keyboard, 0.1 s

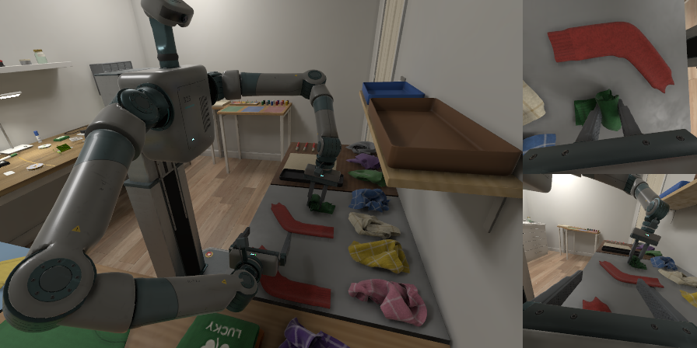R -9 545 623, 27 21 94, 96 0 -28, 127. L 187 594 855, -15 99 6, -93 -16 34, 34. Camera 1377, -2 46 89, 100 5 0

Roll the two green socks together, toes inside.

L> d2 r1 i1 j3 x1
